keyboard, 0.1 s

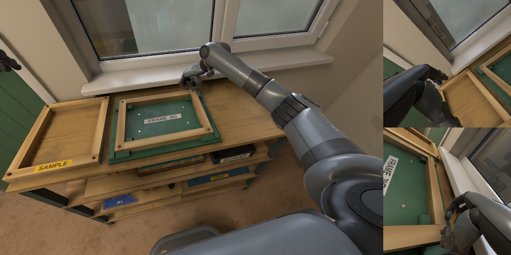R -7 444 619, -5 100 2, -93 -6 35, 4, tips 17 32 106, 25 62 109, 6 44 75, -13 40 66. L -428 181 293, 0 100 0, 24 0 -97, 96, tips 17 13 122, 29 -106 123, 6 -107 125, -18 -107 121. Base. Head -14 50. Camera 488, 0 76 64, 100 0 0

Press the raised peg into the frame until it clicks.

R> d5 r11 s2 z9 B 0 0 0.1
